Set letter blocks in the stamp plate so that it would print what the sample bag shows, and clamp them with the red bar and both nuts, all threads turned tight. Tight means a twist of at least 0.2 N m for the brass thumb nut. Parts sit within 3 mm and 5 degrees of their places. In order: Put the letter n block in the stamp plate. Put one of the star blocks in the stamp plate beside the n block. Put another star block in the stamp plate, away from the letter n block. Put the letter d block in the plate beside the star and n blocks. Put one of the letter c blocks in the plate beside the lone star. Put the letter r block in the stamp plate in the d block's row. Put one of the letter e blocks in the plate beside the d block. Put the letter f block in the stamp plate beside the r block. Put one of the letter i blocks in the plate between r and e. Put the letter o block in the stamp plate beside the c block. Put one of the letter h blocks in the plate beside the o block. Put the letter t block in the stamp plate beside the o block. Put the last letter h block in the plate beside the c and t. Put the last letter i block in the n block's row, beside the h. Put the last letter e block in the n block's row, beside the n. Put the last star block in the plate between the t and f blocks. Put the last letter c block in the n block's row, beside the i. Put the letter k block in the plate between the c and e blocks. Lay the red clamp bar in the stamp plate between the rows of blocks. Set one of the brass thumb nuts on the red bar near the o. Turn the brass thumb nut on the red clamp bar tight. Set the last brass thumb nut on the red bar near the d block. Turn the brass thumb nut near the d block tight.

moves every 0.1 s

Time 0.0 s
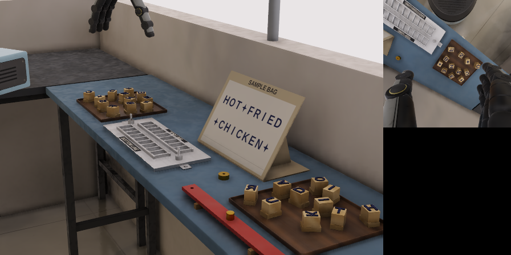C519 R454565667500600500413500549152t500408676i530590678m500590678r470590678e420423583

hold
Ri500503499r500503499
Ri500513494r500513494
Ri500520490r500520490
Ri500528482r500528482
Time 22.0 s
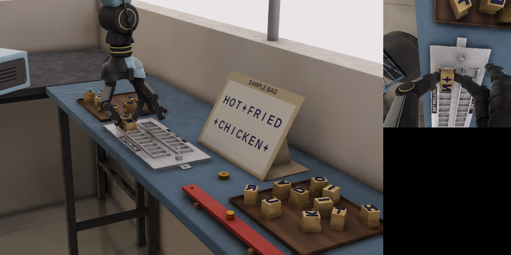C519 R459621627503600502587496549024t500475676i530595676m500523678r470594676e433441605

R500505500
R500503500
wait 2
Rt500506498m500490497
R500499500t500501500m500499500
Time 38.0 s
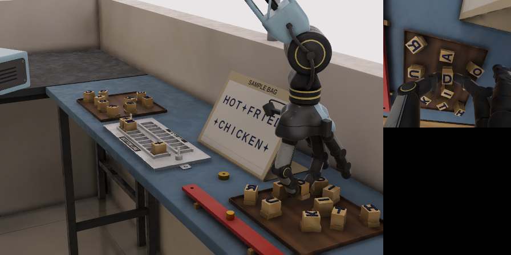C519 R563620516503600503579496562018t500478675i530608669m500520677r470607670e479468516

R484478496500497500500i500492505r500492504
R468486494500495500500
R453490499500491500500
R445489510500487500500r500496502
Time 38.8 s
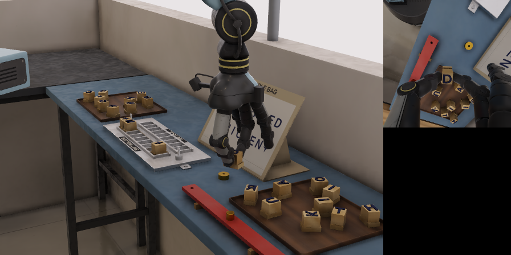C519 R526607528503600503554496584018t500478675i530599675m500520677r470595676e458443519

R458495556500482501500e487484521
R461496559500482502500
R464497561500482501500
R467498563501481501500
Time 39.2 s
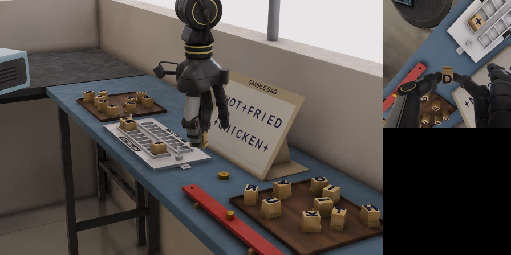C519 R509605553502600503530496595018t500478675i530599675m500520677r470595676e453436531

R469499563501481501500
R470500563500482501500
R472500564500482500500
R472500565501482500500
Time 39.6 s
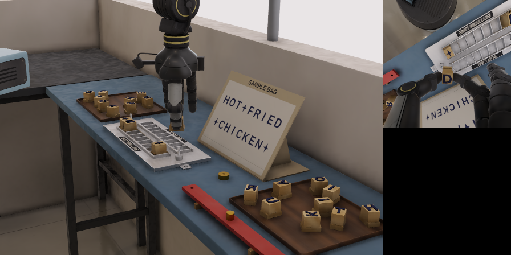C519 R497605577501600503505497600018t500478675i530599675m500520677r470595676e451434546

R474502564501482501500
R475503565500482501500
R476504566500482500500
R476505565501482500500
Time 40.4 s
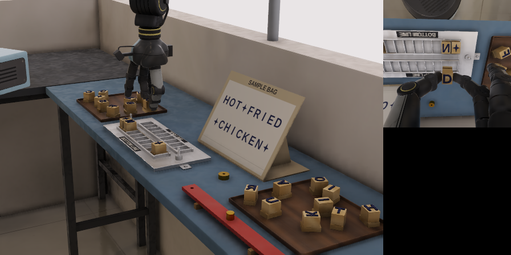C519 R476609629499600503456497590018t500478675i530599675m500520677r470595676e453440577

R493516516500497500500
R497520505
R500516500
R500510499
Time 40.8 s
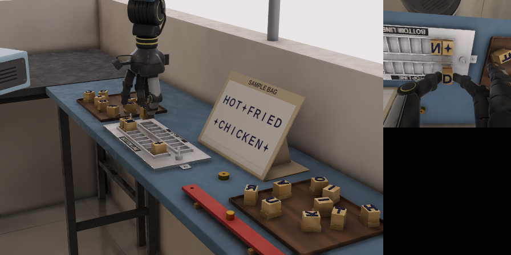C519 R474617635498600503452497588018t500478675i530599675m500520677r470595676e455445584

R500504500
R500502500
hold
hold
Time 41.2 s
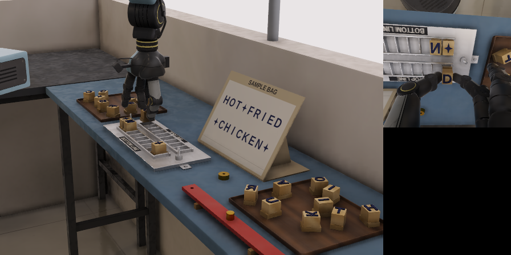C519 R474619635499600503452497588018t500478675i530599675m500520677r470595676e456446585

hold
R500503500500501500500
R500505499
R501506499500501500500
R501506499
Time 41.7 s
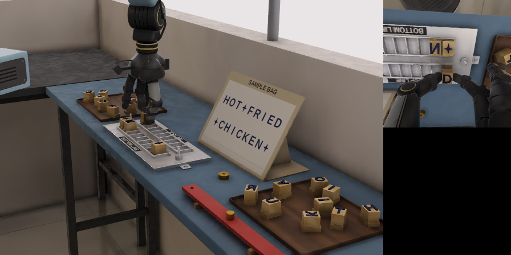C519 R474620635498600503453497588018t500478675i530599675m500520677r470595676e456447586

R500506500
R500505500
R501505500
hold
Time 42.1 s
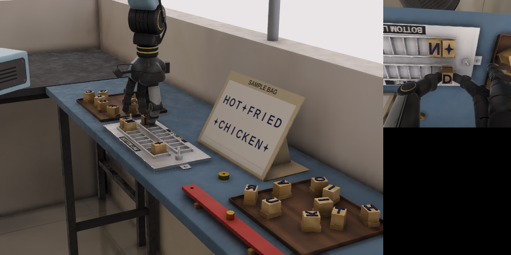C519 R474623635498600503453497588018t500479675i530599675m500520677r470595676e457449587

hold
Rt500509497m500487496
Rt500503499m500495499
R500500501t500499500m500501500
hold
Rt500499500
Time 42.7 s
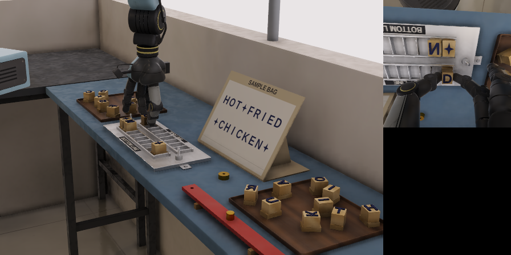C519 R474623635499600503453497588021t500477676i530599675m500522678r470595676e457449587

Rm500500499
Rt500497500m500502500
R500499500
R500496500m500502500
R500492499t500498500i500509494r500511494
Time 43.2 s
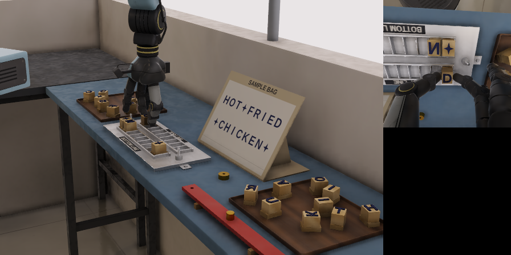C519 R474622635499600503453497588026t500474676i530599675m500524678r470595676e457448587

R500485499i500514491m500501500r500517491
R499479500t500498500i500516490m500502500r500517490
R496479505500503500500t500495500i500516489m500505501r500516489
R491483511500506501500i500512491r500511491
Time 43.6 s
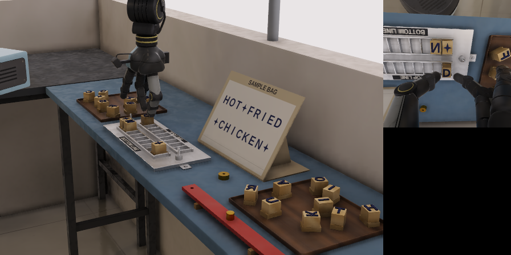C519 R474616635499600503454497589029t500473676i530614666m500525678r470611668e453443583

R484488521500511501500r500511491
R477492530500516500500i500505496e482495520
R469496539500518500500m500501500r500505496e484499525
R464499544500518500500e489504526
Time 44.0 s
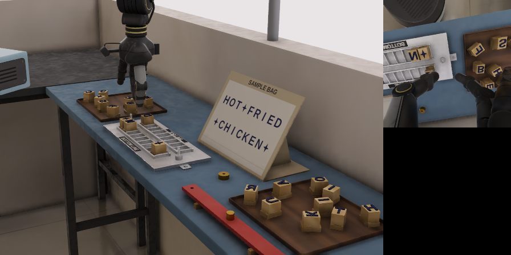C519 R465611645499600504472496596036t500469676i530623659m500529678r470623658e447441590

R463500546500518500500e487505529
R463500546500517500500e480505534
R463500546500517500500e474504536
R462500546500518500500
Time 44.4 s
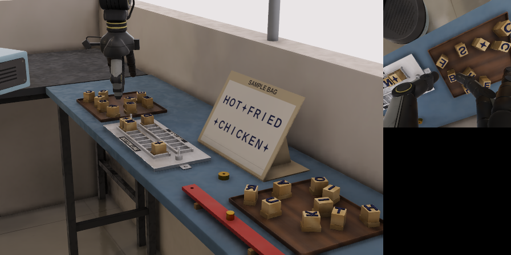C519 R450611665500600504498496600037t500469676i530624657m500529678r470625657e438443604

R462500548500519500500
R460499550501519500500
R460499550501519500500
R463501546500519499500
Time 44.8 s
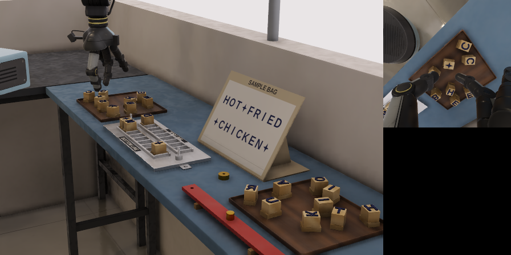C519 R431611688501600503530497595037t500469676i530624657m500529678r470625657e424447620

R468503539500518499500
R477504529501514500500
R486506518501510500500
R493508509501505500500
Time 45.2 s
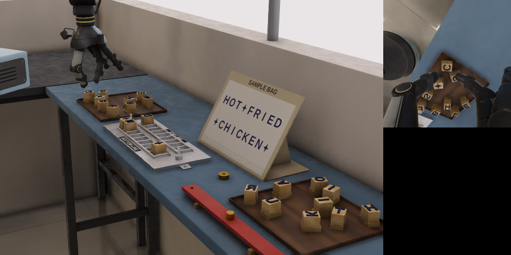C519 R420612701502600503549497587037t500469676i530624657m500529678r470625657e414451630

R497510504
R499508500
R501505499
hold
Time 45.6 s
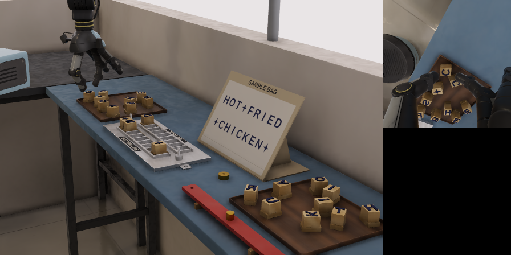C519 R419616702502600503552496586037t500469676i530624657m500529678r470625657e413453632

hold
R500500500
R499504499500501500500
R498509498
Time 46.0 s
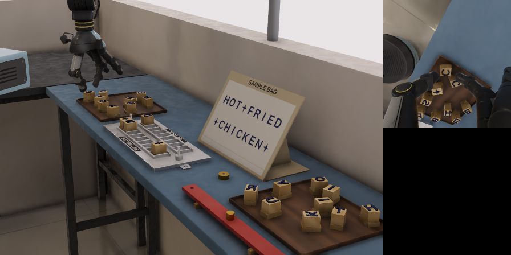C519 R419617702502600503552496585037t500469676i530624657m500529678r470625657e413453633

R498515498500501500500
R500518499e503511509
R501515500e504510507
R501508500t500502500m500498500e502506504
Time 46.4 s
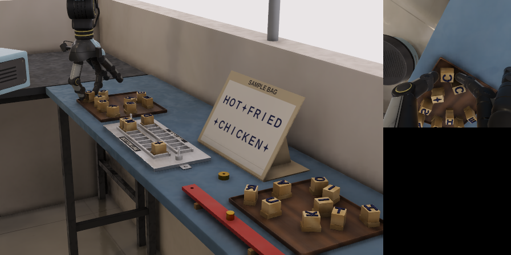C519 R419623702502600503553496585037t500469676i530624657m500529678r470625657e414458636

R500502500t500505500m500494500e500502502
Re500500501
Rt500505500m500494500
Rt500505500m500494500
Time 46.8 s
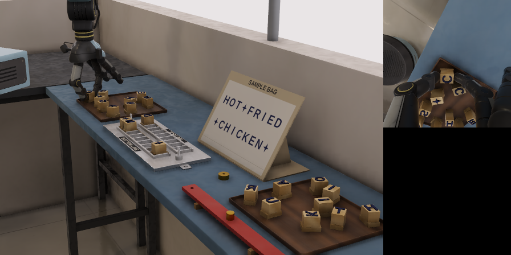C519 R419624702502600503553496585028t500473676i530624657m500524679r470625657e414458637

Rt500502500m500496499
Rt500506498i500497503m500489496r500496504
Rt500510496i500493506m500483493r500493506
Rt500512495i500493506m500481492r500493506
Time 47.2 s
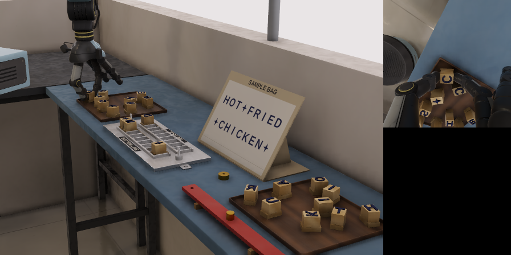C519 R419624702502600503553496585024t500474676i530621661m500522678r470620661e414458636

Rt500513496i500492506m500480493r500492506
R500497500i500492506m500481493r500492506
R500492500i500492506r500492506
R500487500i500492505r500492505
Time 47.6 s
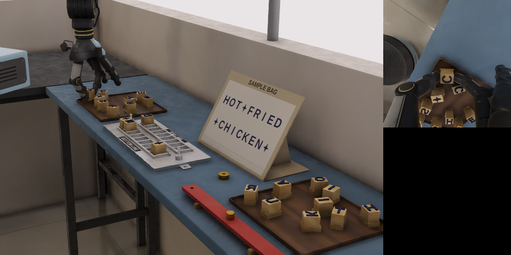C519 R419622702502600504553496585024t500474676i530612668m500522678r470612668e414457636

R500478499i500492505r500492505
R500471499i500493504r500492505
R502472495500501500500i500492504r500492505
R506477488500502500500
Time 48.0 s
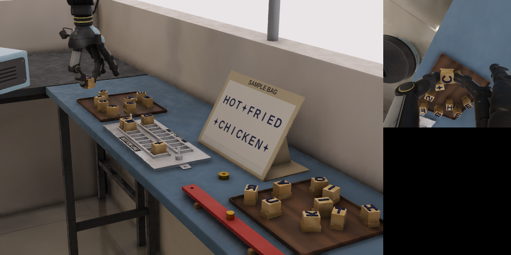C519 R419611700502600504554496584024t500475676i530602673m500522678r470602673e413450630

R513483477499504500500i500494503r500496502
R519489465499505500500i500494503
R526495452500506500500
R531498442500507500500r500499500
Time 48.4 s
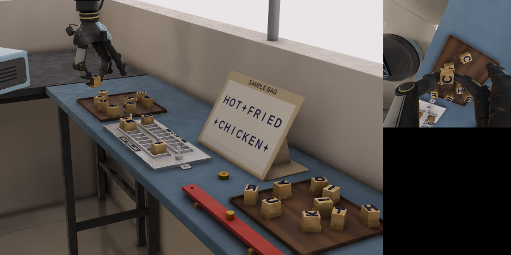C519 R429607683503600504560495580024t500475676i530596676m500522678r470599675e415442620

R534499437499508501500
R534500436499508501500r500498501
R534500437499507500500r500497501e519487466
R534500437500507500500
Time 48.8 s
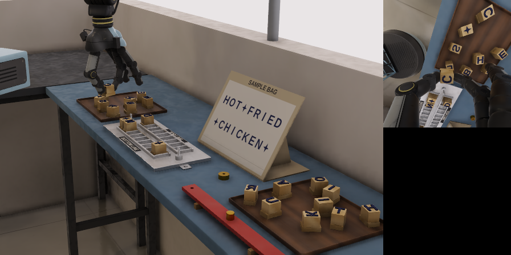C519 R443607656503600503569496573024t500475676i530595676m500522678r470596676e422435606

R534500436500508500500
R534500436499508500500
R533500437499507500500
R533499438499507500500
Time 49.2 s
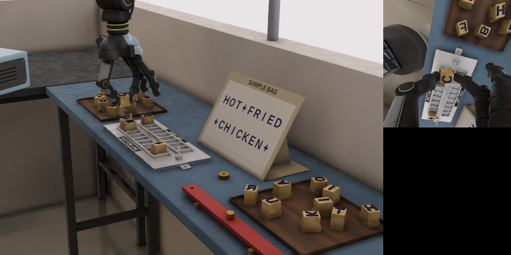C519 R458607629503600503576496564024t500475676i530595676m500522678r470595676e431432591

R533499438499508500500
R532500439499508500500e512496473
R533500439499507500500e508497478
R533500439499507500500e509498479
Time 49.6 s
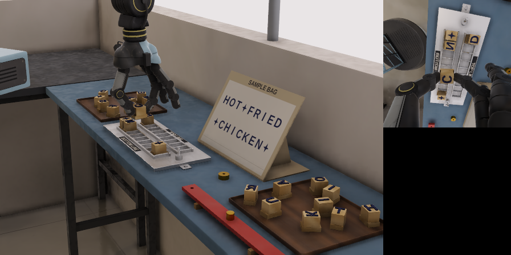C519 R473607602503600502583496556024t500475676i530595676m500522678r470595676e437430578

R529502446499507500500e512501480
R523505457500506500500e513503482
R515508472500505499500e513506488
R509510483499503499500
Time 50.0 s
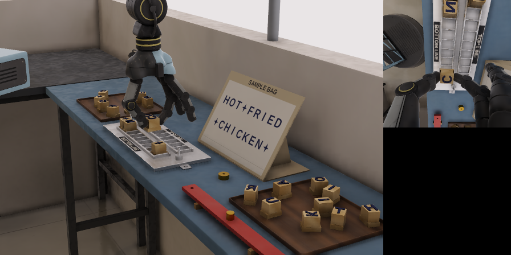C519 R482609586503600503588496548024t500475676i530595676m500522678r470595676e443431569

R504511492
R501510498
R500505500
hold
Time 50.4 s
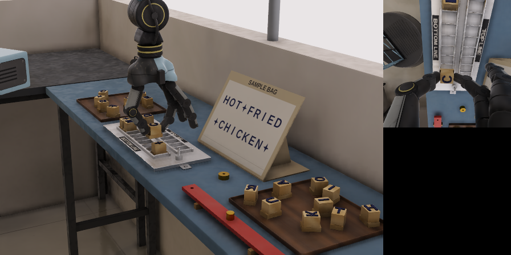C519 R482613585503600502588496548024t500475676i530595676m500522678r470595676e447434569

hold
hold
hold
R500502500500501500500
R501505501
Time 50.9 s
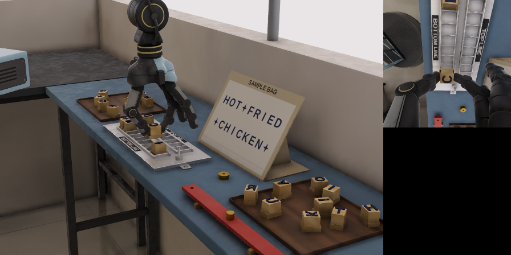C519 R482613585503600502588496547024t500475676i530595676m500522678r470595676e447434570

R501510501
R500514500
R499514500
R499512500
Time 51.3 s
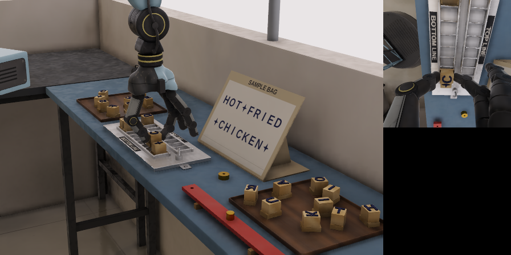C519 R482619585503600501588496547024t500475676i530595676m500522678r470595676e451438572

R500509500
R500507500
R500506500
R499505500
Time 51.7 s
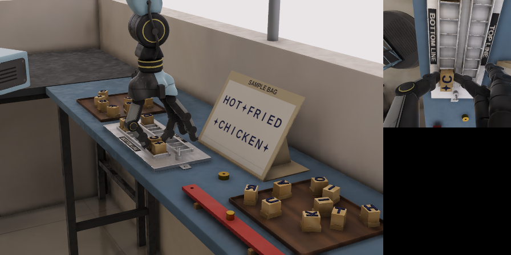C519 R483621585503600502588496547024t500475676i530595676m500522678r470595676e454440573

R499504500
R500502500
R500501500
hold
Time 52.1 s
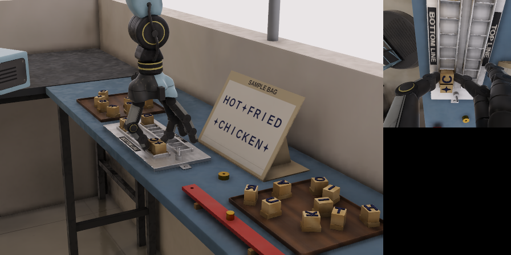C519 R482623585503600501588496547024t500475676i530595676m500522678r470595676e455441573

hold
Rt500506498m500490497
Rt500499500m500499500
R500499500m500501500
Rt500499500
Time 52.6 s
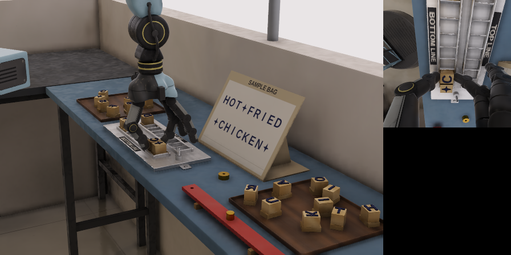C519 R482622585503600502588496547027t500473676i530595676m500523678r470595676e455441573

Rm500501500
Rt500499500
Rt500496500m500503500
R500499500
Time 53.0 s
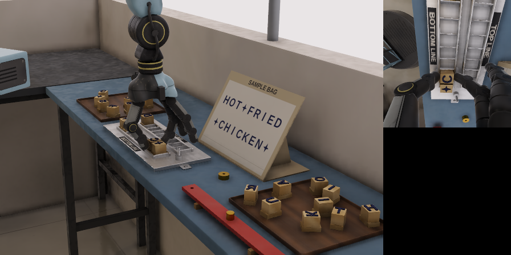C519 R482622585503600502588496547029t500472676i530595676m500525678r470595676e455441573

R500496500i500502499r500502499
R499493500t500499500i500515492m500502500r500515492
R499485500i500522487r500520489
R501479499t500502500i500526482m500499500r500526482
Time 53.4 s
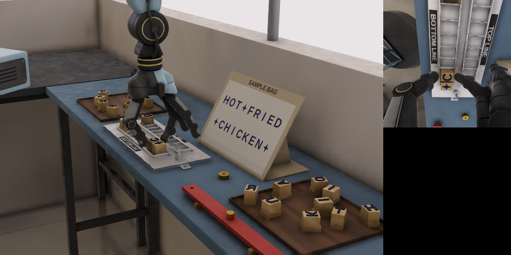C519 R482619585503600502588496547035t500469676i530607670m500528678r470607670e452438572

R504479495500502500500i500517487m500495499r500517487
R508483490500504500500t500506498i500505496m500489497r500506495
R517489480500508500500t500501500i500504497m500498500r500504496
R525493470500512501500m500503500r500503498
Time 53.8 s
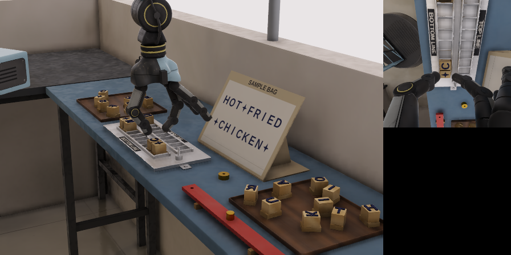C519 R486611580504600501591496542025t500473675i530622659m500521677r470622659e447433567

R535497458500514501500
R542499449500515500500m500504501
R545500444500516500500
R546500443500516499500
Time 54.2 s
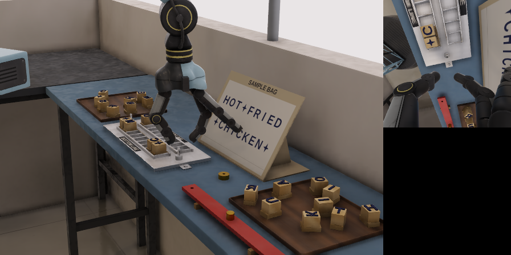C519 R503611560503600501598497520032t500471676i530625657m500527678r470625657e454436554

R546500444500516499500
R546500445500516499500
R545500445500516500500
R544500446499515500500
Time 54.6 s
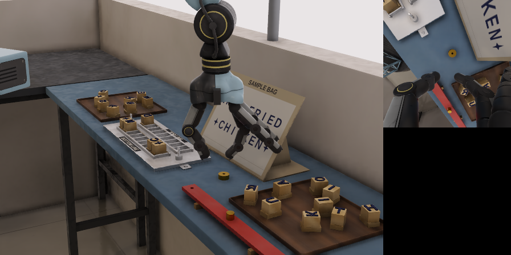C519 R523611536503600501600497496032t500471676i530625657m500527678r470625657e462443542

R538502454499514499500
R529504464499513499500
R519506476500510499500
R512507485500506499500
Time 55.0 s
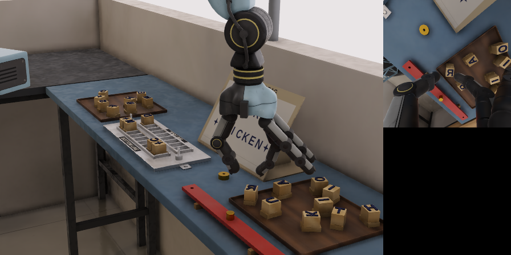C519 R536612520503600500597497477032t500471676i530625657m500527678r470625657e468450536

R505510494
R501510499499501499500
R500507501
hold
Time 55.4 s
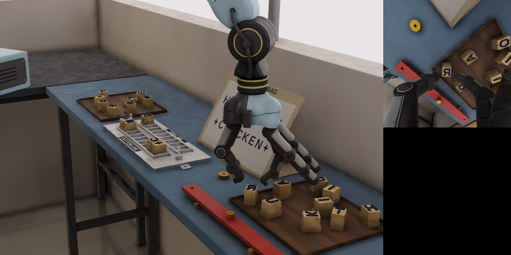C519 R538616518504600499597496475032t500471676i530625657m500527678r470625657e471453536

hold
hold
R499505501
R499510501
R500515501
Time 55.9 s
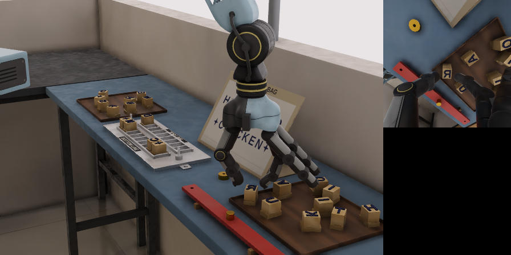C519 R538618518504600499597496475032t500471676i530625657m500527678r470625657e472454536

R500517501
R500514500
R500508500t500502500m500498500
R500503500t500505500m500494500
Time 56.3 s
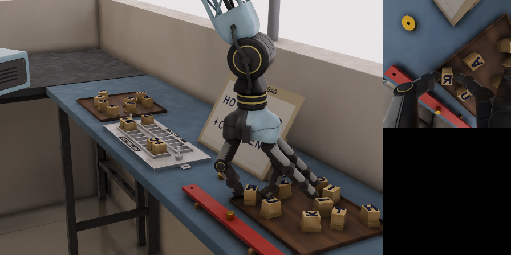C519 R538624518504600499597496475032t500471676i530625657m500527678r470625657e475458535

hold
Rt500505500m500494500
Rt500505500m500494500
Rt500502500m500499500
Rt500504499i500499501m500492497r500499501
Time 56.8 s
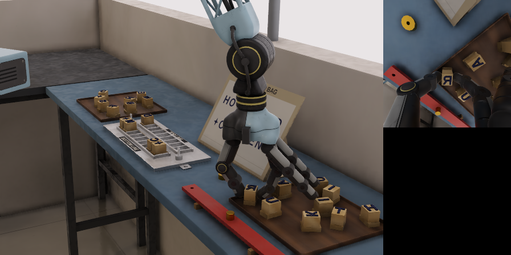C519 R538624518504600499597496475021t500477676i530625657m500521679r470625657e475458535

Rt500508497i500495504m500485494r500495504
Rt500512495i500491507m500480491r500491508
R500498500i500492507m500481492
R500497500t500513495i500492506m500481492r500492506
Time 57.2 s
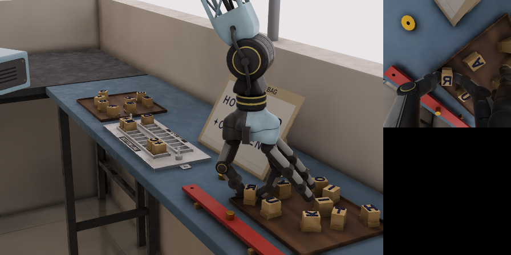C519 R538624518504600499597496475018t500478675i530617663m500519678r470618663e475458535

R500492500i500492506m500481493r500492506
R500487500t500512496i500492506r500492506
R500478500i500492505r500492505
R499472501
